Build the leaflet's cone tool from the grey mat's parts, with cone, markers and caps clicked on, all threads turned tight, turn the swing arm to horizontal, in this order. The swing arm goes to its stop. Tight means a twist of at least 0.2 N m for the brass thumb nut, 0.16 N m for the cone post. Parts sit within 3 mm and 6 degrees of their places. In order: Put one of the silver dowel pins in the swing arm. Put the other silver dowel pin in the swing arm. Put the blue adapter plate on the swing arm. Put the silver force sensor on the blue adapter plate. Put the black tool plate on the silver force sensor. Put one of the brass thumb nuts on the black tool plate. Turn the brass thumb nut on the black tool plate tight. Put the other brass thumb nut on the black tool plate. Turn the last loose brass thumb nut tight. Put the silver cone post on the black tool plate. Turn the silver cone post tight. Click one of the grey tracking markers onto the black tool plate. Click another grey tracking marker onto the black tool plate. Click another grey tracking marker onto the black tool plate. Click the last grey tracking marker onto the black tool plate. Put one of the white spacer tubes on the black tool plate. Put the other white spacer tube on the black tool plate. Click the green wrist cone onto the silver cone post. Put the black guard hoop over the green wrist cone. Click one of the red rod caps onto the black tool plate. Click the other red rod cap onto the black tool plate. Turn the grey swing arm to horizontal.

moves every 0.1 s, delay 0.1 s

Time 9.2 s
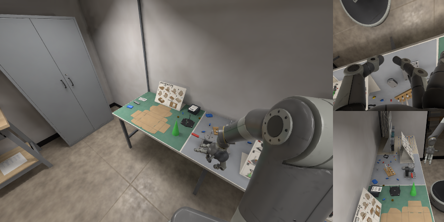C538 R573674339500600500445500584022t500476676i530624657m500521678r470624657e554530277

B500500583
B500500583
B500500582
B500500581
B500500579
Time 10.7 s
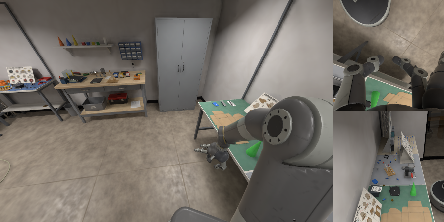C538 R573674339500600500445500584022t500476676i530624657m500521678r470624657e554530278

B500500528
R501500499 B500500522
B500500516
B500500509
hold
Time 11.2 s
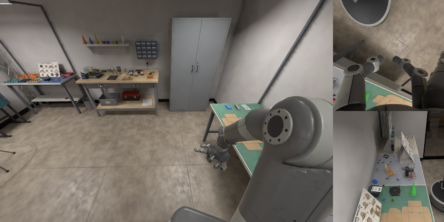C538 R573674339500600500445500584022t500476676i530624657m500521678r470624657e554530277

R501500500 B504500498
B510500495
B517500493
B523500490
B528500488
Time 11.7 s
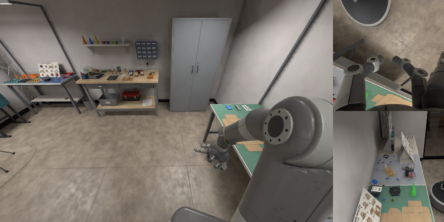C538 R573674339500600500445500584022t500476676i530624657m500521678r470624657e554530278

B534500486
B540499483
B545499481
B549499481
B553499479
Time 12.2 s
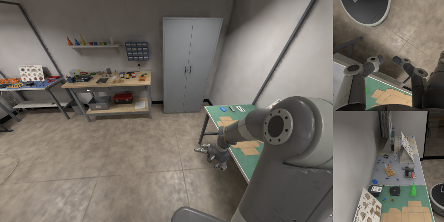C538 R573674339500600500445500584022t500476676i530624657m500521678r470624657e554530278

B558499477
B562499476
R501500501 B564498474
B567498472
B569498473
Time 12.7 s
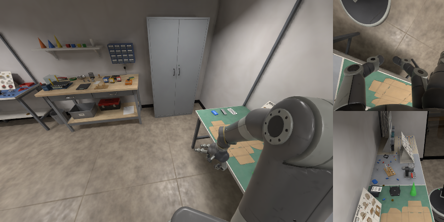C538 R574674339500600500445500584022t500476676i530624657m500521678r470624657e554530277

B571498473
B572498472
B572498472
B571498471
B570498472
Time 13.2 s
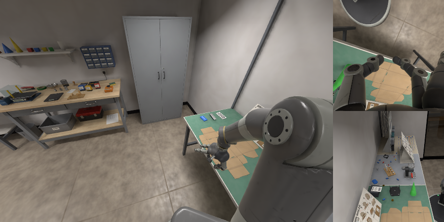C538 R574674339500600500445500584022t500476676i530624657m500521678r470624657e554530277

B570498473
B568498473
B566498474
B563498476
B560498477
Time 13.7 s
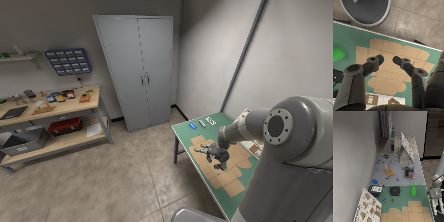C538 R574674339500600500445500584022t500476676i530624657m500521678r470624657e555530280

B556499478
B551499481
B546499481
B542499483
B537499486
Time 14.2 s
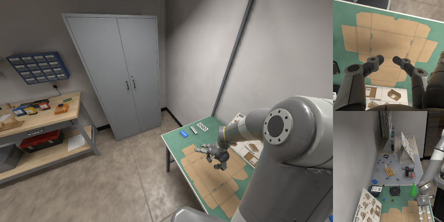C538 R574674339500600500445500584022t500476676i530624657m500521678r470624657e555530279

B531499488
B525499491
B519500494
B513500496
B507500496
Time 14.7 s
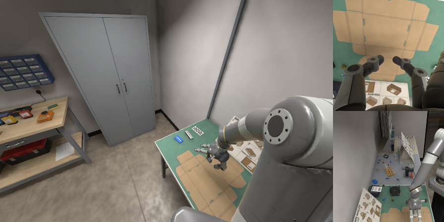C538 R573674339500600500445500584022t500476676i530624657m500521678r470624657e554530277

B502500495
B500500489
B499500480
B500500470
B500500462
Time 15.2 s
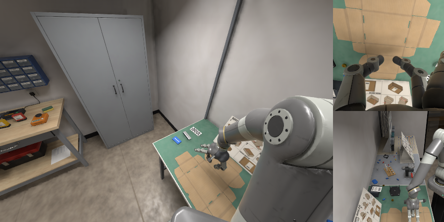C538 R574674339500600500445500584022t500476676i530624657m500521678r470624657e554530277

B500500455
B500500447
B500500440
R501500500 B500500434
B500500429
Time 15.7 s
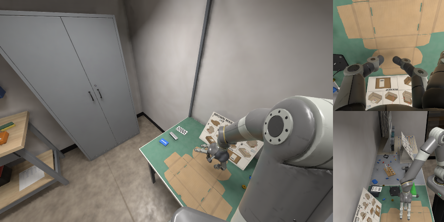C538 R574674339500600500445500584022t500476676i530624657m500521678r470624657e554530277

B499500426
B499499423
R501500499 B500499421
B500499421
B500499422
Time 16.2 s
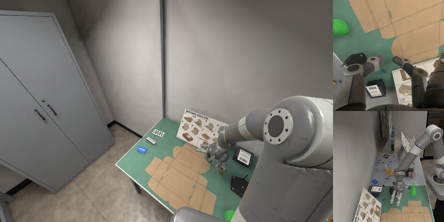C538 R574674339500600500445500584022t500476676i530624657m500521678r470624657e554530278

B500499423
B500499426
B499499431
R499500500 B499499435
B500499441
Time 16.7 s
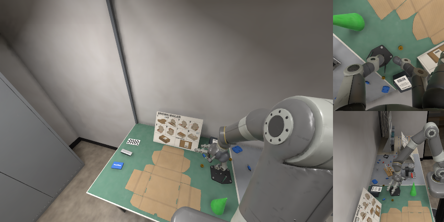C538 R574674339500600500445500584022t500476676i530624657m500521678r470624657e554530277

B500499448
B500499457
B499499465
R499499500 B499499474
B500499482
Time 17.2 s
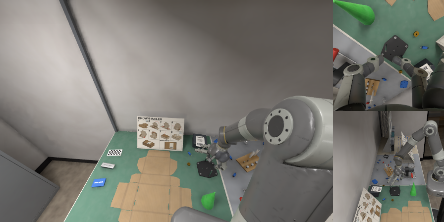C538 R574674339500600500445500584022t500476676i530624657m500521678r470624657e554530277

R499500501 B500499492
hold
hold
hold
hold
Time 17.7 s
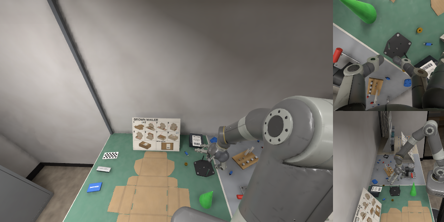C538 R573674339500600500445500584022t500476676i530624657m500521678r470624657e554530278

R506499502500498500500 B500500500
R512499505500496500500
R519505507500495500500
R525511509501493501500
R531515512501491501500
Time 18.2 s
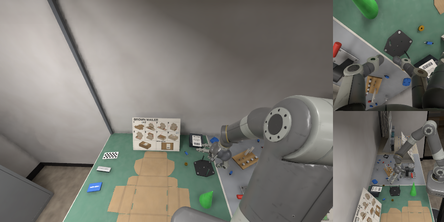C538 R578674341500600500441500581022t500476676i530624657m500521678r470624657e556531280

R536517514501489500500
R541519516501488500500
R544519517501488501500
R546518517501487501500
R545517517502487500500
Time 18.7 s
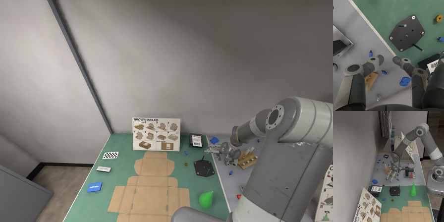C538 R599684349497600501425497567022t500476676i530624657m500521678r470624657e571540291

R545517517502487500500
R545517517501487500500
R545517517501487500500
R545517518501487501500
R543514517501488501500
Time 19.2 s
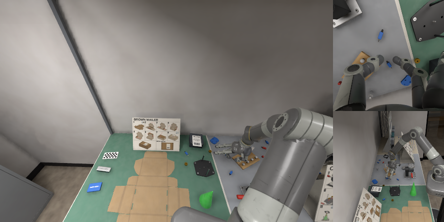C538 R624694358495600501411495545022t500476676i530624657m500521678r470624657e590554299

R541512515502489500500
R535509514502490500500
R529508511501491500500
R521511508500494500500
R512513505500497500500
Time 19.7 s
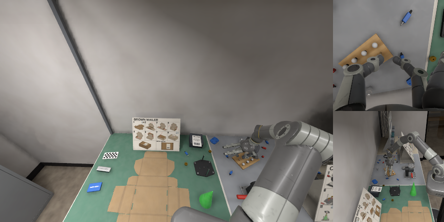C538 R645700366493600501403493525022t500476676i530624657m500521678r470624657e604570303

R505508502
hold
R500499500501500499500
hold
hold
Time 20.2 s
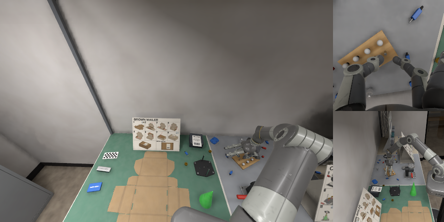C538 R649704367493600501403493522022t500476676i530624657m500521678r470624657e606574304

R502501501
R504503502
R505507502
R503510501
R501512500
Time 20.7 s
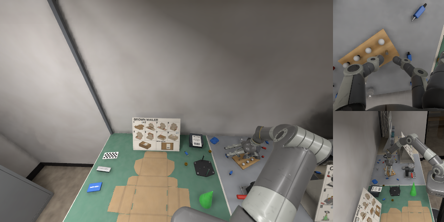C538 R650705368493600501403493522022t500476676i530624657m500521678r470624657e607576305

R501513500
R500514500
R500513499
R500510500
R500507500
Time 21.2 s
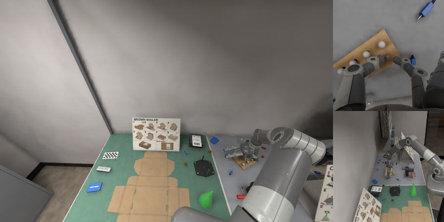C538 R650713368493600501403493522022t500476676i530624657m500521678r470624657e609581306

hold
hold
hold
Rt500505500m500496500
hold
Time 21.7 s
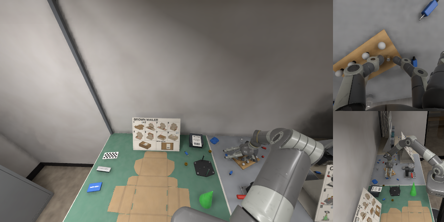C538 R650714368493600502403493522021t500476676i530624657m500521678r470624657e609582306

Rt500505500m500496500
Rt500505500m500495500
Rt500505500
Rt500505500m500495500
Rt500505500m500495500
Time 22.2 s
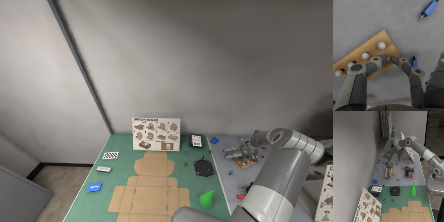C538 R650714368493600502403493522008t500483676i530624657m500515678r470624657e609582306

Rt500502499i500499500m500495498r500499500
Rt500507496i500496504m500488494r500496504
Rt500512494i500493506m500481490r500493506
Ri500492506m500481491r500492506
Rt500513495i500492506r500492506
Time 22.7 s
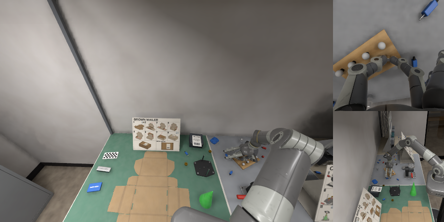C538 R650714368493600502403493522005t500485675i530620661m500513677r470620661e609582306

Ri500492506r500492506
Ri500492505r500492505
Rt500512495i500492505m500481492r500492505
R500499500i500492505r500492505
R500496500i500492505r500492505
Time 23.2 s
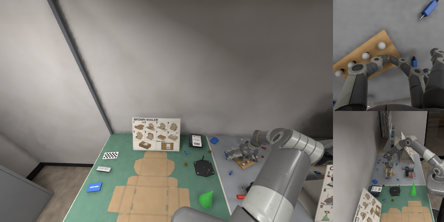C538 R650714368493600502403493522004t500485675i530607670m500513677r470607670e609582306

R500489499i500492505r500492505
R499481498i500493504r500493504
R499473494500499500500
R498466489
R497460482500499501500
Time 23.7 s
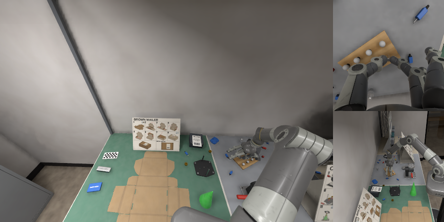C538 R650705366494600502402493521004t500485675i530598675m500513677r470598675e608576304

R495456475500498501500
R495455469499498500500e484461476
R494455466499498500500e481462474
R493457464499498501500e482465471
R494459461499497501500
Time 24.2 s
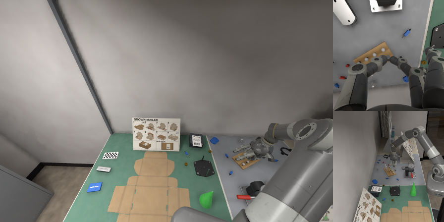C538 R647680351494600502402494518004t500485675i530597676m500513677r470597676e600556291

R494462459499497501500
R492465457499497501500
R491469454499497501500
R491473451499497501500
R491480450499496501500
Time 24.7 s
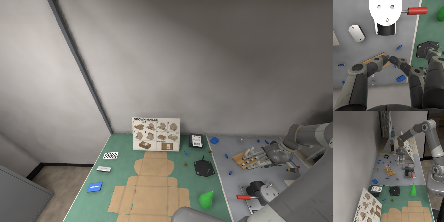C538 R643661327494600501401494512004t500485675i530597676m500513677r470597676e588539273

R491488450499496501500
R492494455499496501500
R493498462500497501500
R494503472499498501500
R496509482499498500500
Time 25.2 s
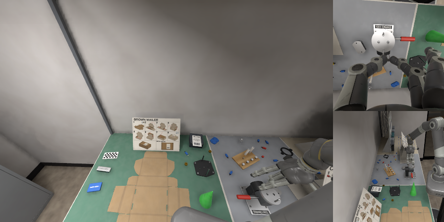C538 R638656303493600501400493505004t500485675i530597676m500513677r470597676e575530260

R499510490
R500505496
hold
hold
R500506500
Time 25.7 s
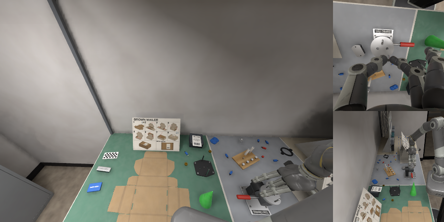C538 R637659299493600500400493504004t500485675i530597676m500513677r470597676e575530259

R500513499
R500518499
R500519500
R500518500
R500517500
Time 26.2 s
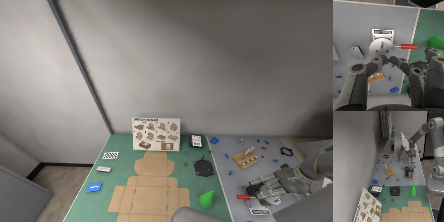C538 R637668299493600500400493504004t500485675i530597676m500513677r470597676e579532260

R500515500500500500500
R499513500
R499510500
R500507500
R500505500
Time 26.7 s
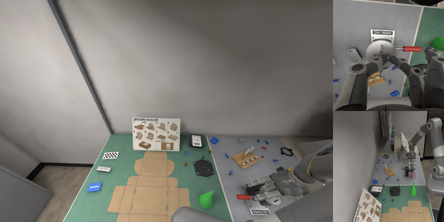C538 R637675299493600500400493504004t500485675i530597676m500513677r470597676e584534262

R500503500
hold
hold
R500500500t500509496m500486494
Rt500503499m500495498
Rt500499500m500501500
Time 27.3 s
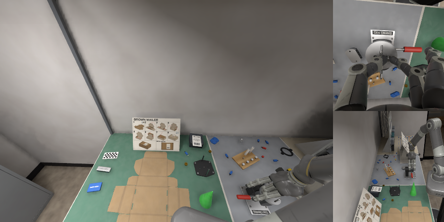C538 R637676299493600500400493504004t500485675i530597676m500513677r470597676e585535263

Rt500498500m500502500
Rt500497500m500503500
Rt500496500m500503500
hold
Ri500511494r500511494
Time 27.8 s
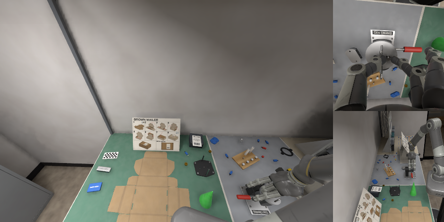C538 R637676299493600500400493504011t500482676i530597676m500517678r470597676e585535263

R500498500t500496500i500516490m500504500r500516490
R501489500t500496500i500516490r500516490
R503479500i500514490r500514490
R507471501i500513490r500513490
R510468504
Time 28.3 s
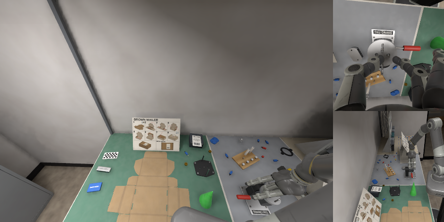C538 R638671299493600500400493504020t500477676i530614665m500521678r470614665e582533261

R512473512500499500500i500506495r500506495
R511482521
R510494532499498501500
R510503540500497501500
R510513546500497500500
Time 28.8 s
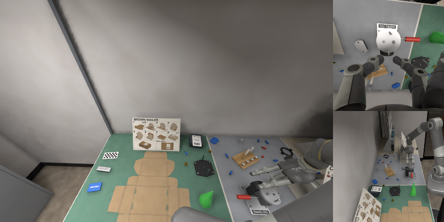C538 R644659308493600500400493502022t500477676i530624657m500521678r470624657e582533263

R510521548500497499500
R511527548500497499500
R512530546501497499500
R512532545501497500500
R512533544501497499500
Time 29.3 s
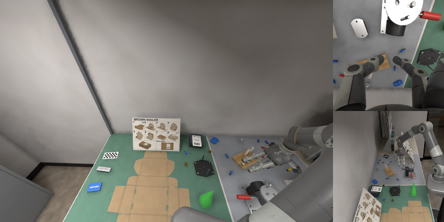C538 R650671334493600499400493496022t500476676i530624657m500521678r470624657e596546278

R511534545501497499500
R510534544501497499500
R510534542501497499500
R510534540501497499500
R508532534
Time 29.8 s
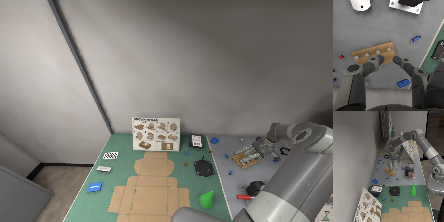C538 R656689358492600498401492491022t500476676i530624657m500521678r470624657e608567296

R506529526502498499500
R504525517
R503521509501499499500
R502512504
hold
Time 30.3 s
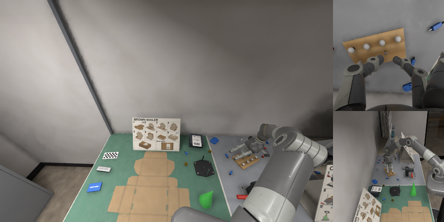C538 R659705371493600498401492487022t500476676i530624657m500521678r470624657e612585305

hold
R500500499
hold
R500500500
R501503500
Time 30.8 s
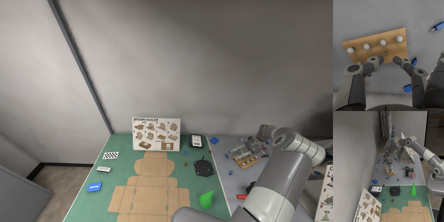C538 R659706371493600499401493487022t500476676i530624657m500521678r470624657e612585305

R502510501
R503515501
R501517501
R500514500
R500511500
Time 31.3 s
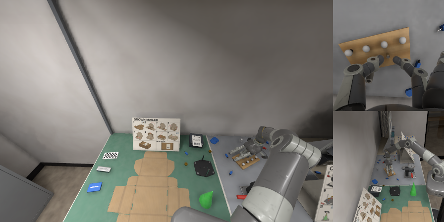C538 R660711371493600499401493487022t500476676i530624657m500521678r470624657e613590307

R500507500
R500503500
hold
Rt500504500m500496500
Rt500505500m500495500
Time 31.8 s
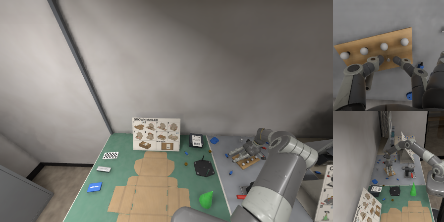C538 R660715371493600499401493487022t500477676i530624657m500521678r470624657e614592307

hold
Rt500505500m500495500
Rt500505500m500495500
Rt500505500m500495500
Rt500505500m500495500
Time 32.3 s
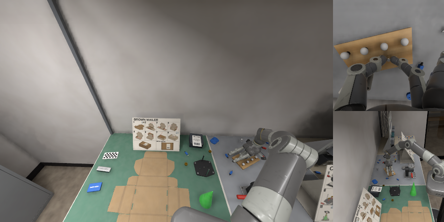C538 R660715371493600499401493487008t500483676i530624657m500514678r470624657e613592307

Rt500502499m500495498
Rt500507497i500497503m500487494r500497503
Rt500511494i500493506m500480490r500493506
Rt500513494i500491507r500492506
Rt500513494i500490508m500480491r500492506
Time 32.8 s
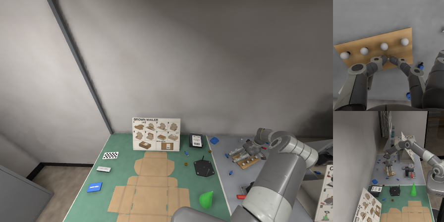C538 R660715371493600499401493487004t500485675i530619662m500512678r470620661e613592307

Ri500493505r500492506
Ri500496503r500492505
Rr500492505
Rr500492505
R500497500r500492505
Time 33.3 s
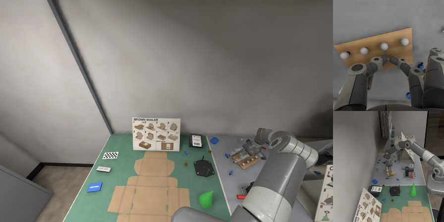C538 R660715371493600499401493487004t500485675i530608670m500512678r470608669e613592307

R500493499r500492505
R499485497i500499500r500493504
R499478492500501500500
R499472484
R498469475500502500500i500496502
